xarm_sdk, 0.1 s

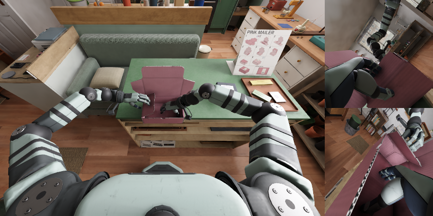R 451 -45 863, 2 3 -100, 22 98 3, 81, tips 13 -9 103, 18 89 104, 3 90 105, -11 90 102. L 458 103 941, 1 -59 -81, -1 81 -59, 55, tips 13 -4 105, 18 -72 105, 3 -72 105, -10 -70 103. Base. Head 0 57. Camera 118 0 1442, 54 0 -84, 0 -100 0
right.set_servo_cartesian([450.7, -45.1, 863.0, 178.3, 0.6, 167.3])
right.set_gripper_position(850)
right.move_thumb(12.8, -9.2, 102.5)
right.move_index(18.0, 89.2, 103.9)
right.move_middle(3.3, 89.7, 105.3)
right.move_ring(-10.5, 90.0, 102.2)
left.set_servo_cartesian([458.2, 102.8, 940.7, -143.9, 0.4, -179.1])
left.set_gripper_position(584)
left.move_thumb(13.1, -4.0, 104.7)
left.move_index(17.9, -72.1, 105.2)
left.move_middle(3.4, -71.8, 104.9)
left.move_ring(-10.2, -70.0, 102.5)
base.move(0.0, 0.0, 0.0)
head.move(-0.1, 57.3)

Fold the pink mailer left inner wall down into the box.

right.set_servo_cartesian([449.9, -47.1, 848.1, 180.5, -0.1, 167.3])
right.move_thumb(11.1, -6.3, 102.3)
right.move_index(18.0, 88.7, 103.7)
right.move_middle(1.3, 91.7, 106.6)
right.move_ring(-10.5, 89.9, 102.3)
left.set_servo_cartesian([459.9, 95.7, 931.2, -153.0, 0.0, -179.2])
left.set_gripper_position(515)
left.move_thumb(12.6, -7.2, 104.3)
left.move_index(18.0, -68.6, 105.2)
left.move_middle(3.3, -68.2, 105.0)
left.move_ring(-10.3, -69.0, 102.5)
